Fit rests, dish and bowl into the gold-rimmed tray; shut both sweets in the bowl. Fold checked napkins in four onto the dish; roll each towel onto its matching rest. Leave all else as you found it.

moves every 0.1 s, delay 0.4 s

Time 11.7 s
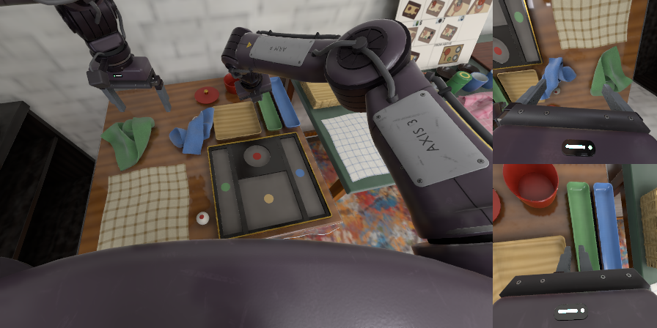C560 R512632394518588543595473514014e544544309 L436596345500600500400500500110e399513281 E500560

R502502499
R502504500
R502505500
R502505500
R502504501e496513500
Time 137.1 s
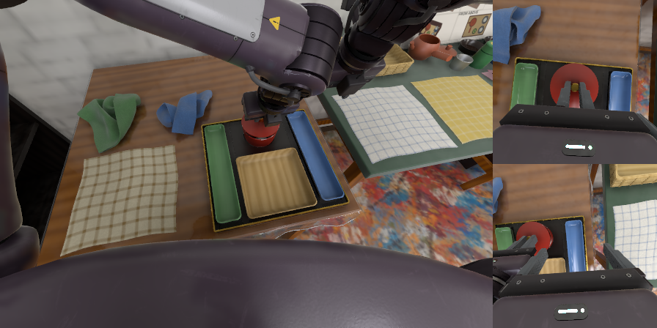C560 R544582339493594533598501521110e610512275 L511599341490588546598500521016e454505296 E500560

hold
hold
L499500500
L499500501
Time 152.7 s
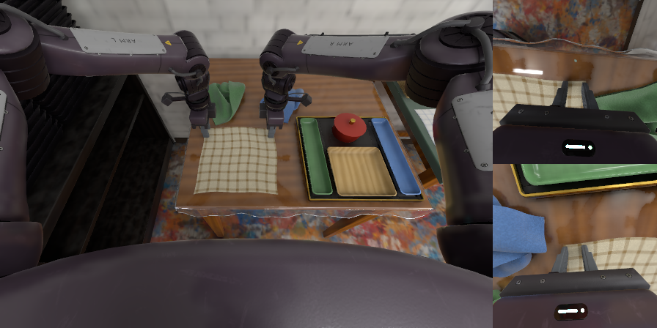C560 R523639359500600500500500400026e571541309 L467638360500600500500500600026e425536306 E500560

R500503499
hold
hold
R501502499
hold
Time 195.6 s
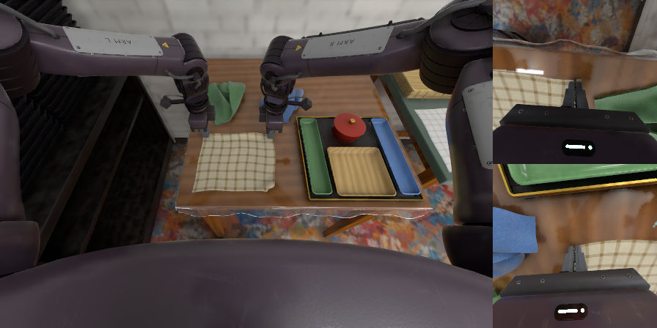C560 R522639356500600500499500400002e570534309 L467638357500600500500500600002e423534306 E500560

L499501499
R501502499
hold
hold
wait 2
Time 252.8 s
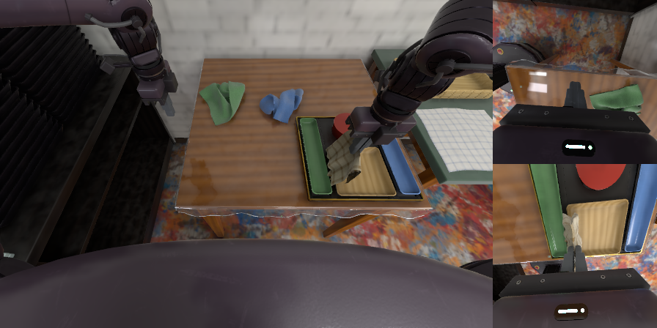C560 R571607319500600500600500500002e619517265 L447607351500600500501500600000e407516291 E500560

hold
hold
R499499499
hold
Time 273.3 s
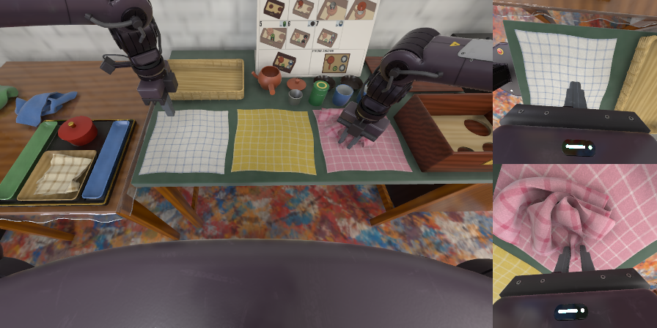C560 R580629340500600500575500434019e616531281 L447607351500600500501500600000e408515291 E500560

hold
hold
R500503498499500500495
hold
R500502498
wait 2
R500503498500500500495
hold
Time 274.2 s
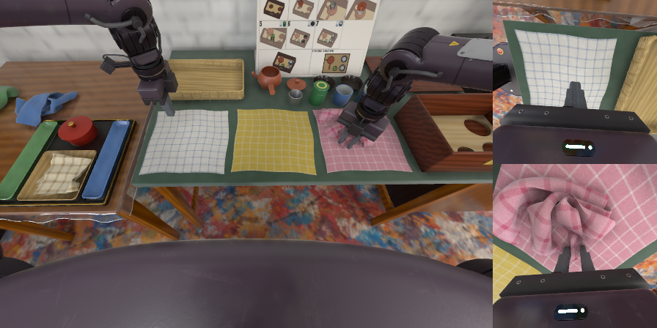C560 R580629340500600500575500434019e615531281 L447607351500600500501500600000e408515291 E500560

R500503498500500500497
R500502498
R501503497499500500497
hold
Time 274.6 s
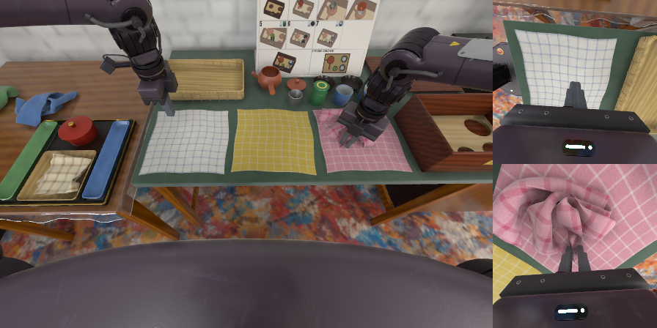C560 R580629340500600500575500434010e616531281 L447607351500600500501500600000e408515291 E500560

hold
hold
hold
R501503497500500499505
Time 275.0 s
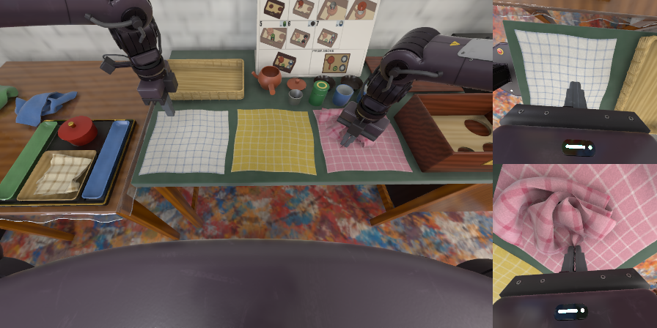C560 R580629340499600500575501434002e616531281 L448607351500600500501500600000e408515291 E500560

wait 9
R501494499
R501487499
R500477500500500501500
R499471500
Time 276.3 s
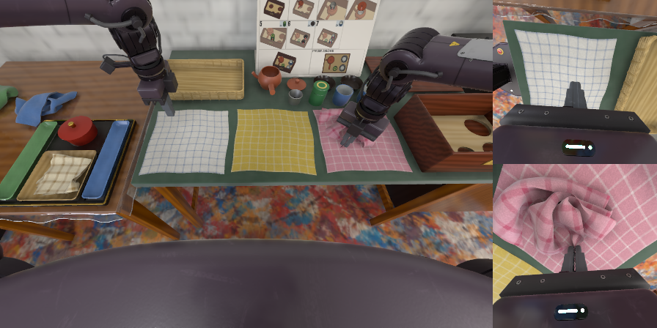C560 R580629340500600501575500434002e616531281 L447607351500600500501500600000e408515291 E500560

R498468499500502501500
R497467499501503502500
R496468499501504503500
R496468499501505504500e501491493
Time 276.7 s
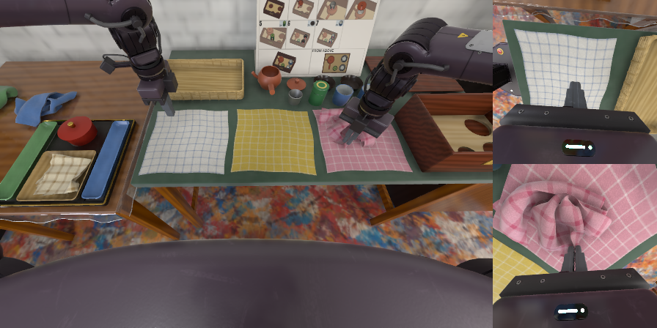C560 R580624340500600500575500434002e616530279 L447607351500600500501500600000e407515291 E500560

R496468499501506505500e501490492
R496470498501505504500e500489492
R496476498501504503500e498489495
R497483499501503502500e498491497
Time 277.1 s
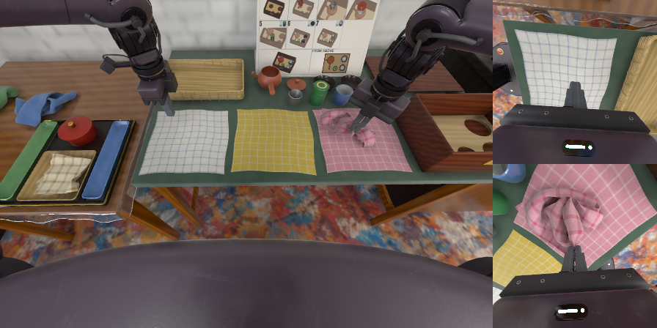C560 R579610341497600502572504431002e617526276 L447607351500600500501500600000e407515291 E500560

R498491499e498495500
Re498498502
hold
hold
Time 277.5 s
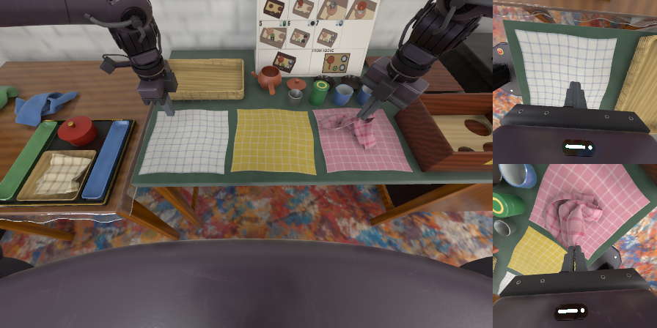C560 R577597340491599504566509426002e618522272 L447606351500600500501500600000e407515291 E500560

hold
R500499499
hold
hold
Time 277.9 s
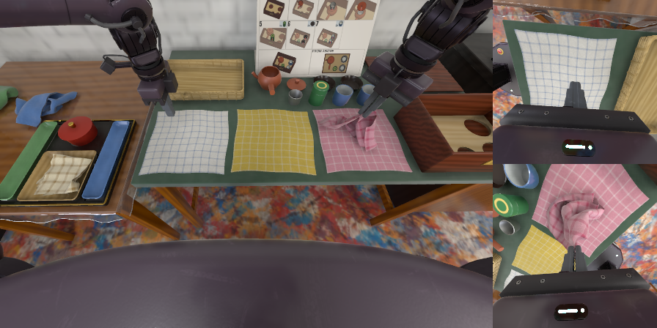C560 R577595340490599504565510425002e618521271 L447607351500600500501500600000e408515291 E500560

hold
R499490499500502502500
R497480498501504504500e499492494
R496470497501506505500e498487491
R496464496501507505500e498488491
R495461497501507506500e497486490
R495461497501507507500e496486490
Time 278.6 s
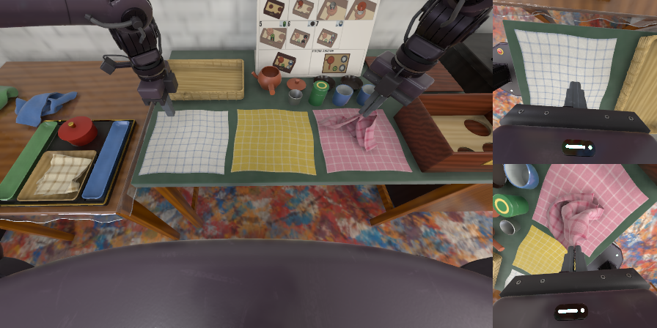C560 R577594340489599504564511424002e618521270 L447607351500600500501500600000e407515291 E500560

R494461496501508507500e497489492
R492462495500508508500e498492493
R487464493500509509500e499493492
R483466491500509510500e502497491
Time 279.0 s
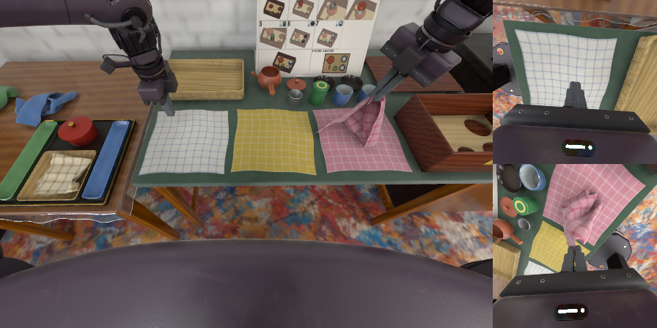C560 R575579340481598508555517418002e618515265 L447607351500600500501500600000e407515291 E500560

R481467489500509512500e504501491
R480468488499509513500
R479469487499508512500
R478469488498508512500
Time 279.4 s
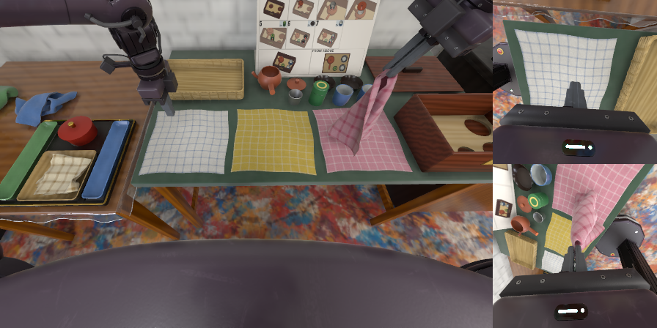C560 R572562338471595512542524412002e617511260 L447607351500600500501500600000e407515291 E500560

R475474488498508512500
R470480487498508512500
R466487486498506511500
R464493486498505510500
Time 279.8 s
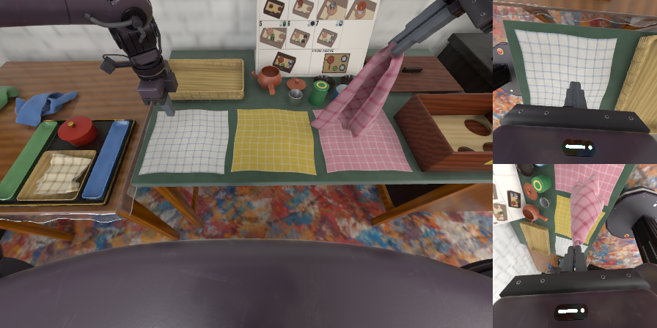C560 R563548333456588516525529408002e620513256 L447607351500600500501500600000e407515291 E500560

R463496487497505510500
R462496488497505509500
R463496488498505509500
R464497487498504509500
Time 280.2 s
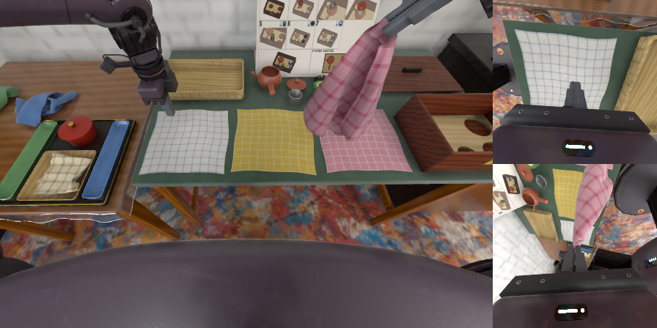C560 R551539328444580519509529405002e623517254 L447607351500600500501500600000e408515291 E500560

R471498489498503508500
R480498493498503506500
R490499497
hold
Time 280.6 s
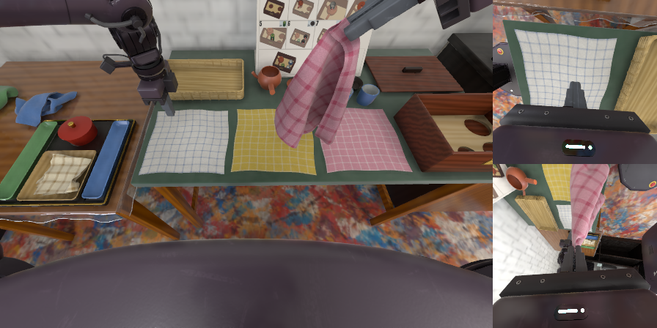C560 R535538323435573521498525403002e625522255 L447607351500600500501500600000e408515291 E500560

R499499499
hold
hold
hold
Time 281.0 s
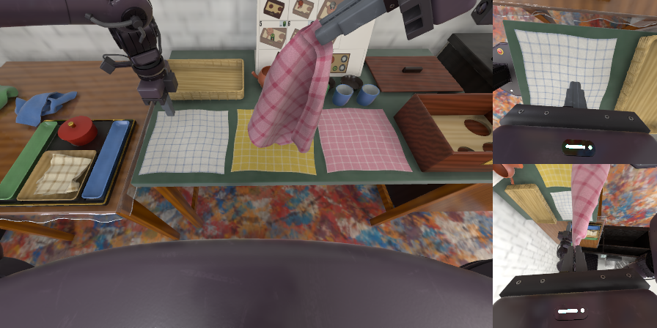C560 R526537320430568521492522403002e626524256 L447607351500600500501500600000e408515291 E500560

hold
hold
hold
hold
